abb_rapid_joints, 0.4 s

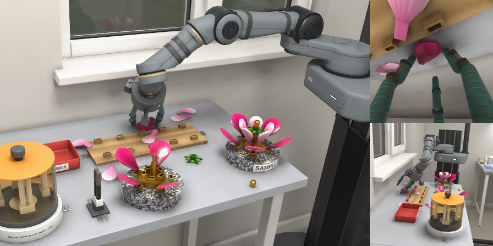R joints 40 -51 78 49 -64 86 69, 638 -185 30, -9 -62 -78, 88 31 -36, 74. Torso joints 821. Base. Camera 950 1155 746, -28 -84 -47, -96 28 7
MoveAbsJ [39.6,-51.2,78.3,49.0,-63.5,86.3,68.8], vmax, fine, tool0;
g_MoveTo 73.8;
Set_torso [821.4];
Set_base [0.0,0.0,0.0];

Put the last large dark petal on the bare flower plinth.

MoveAbsJ [39.5,-51.3,78.6,49.2,-64.0,86.6,69.2], vmax, fine, tool0;
g_MoveTo 50.1;
